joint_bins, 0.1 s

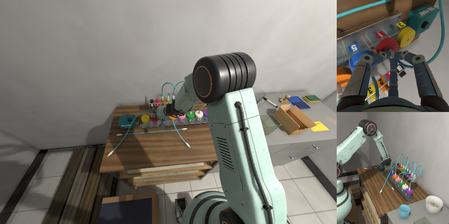R joints -13 38 110 112 25 -143, 553 238 921, 44 52 -73, 48 55 68, 9, tips 0 -14 147, 9 7 144, -9 8 144. Torso joints 304. Base. Head -6 50. Camera 45 201 1552, 64 -7 -76, -11 -99 0

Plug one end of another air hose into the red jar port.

128 128 128 128 128 127 0 128 128 128 128 128 128 128 128 128 128 128 128 128 128 128
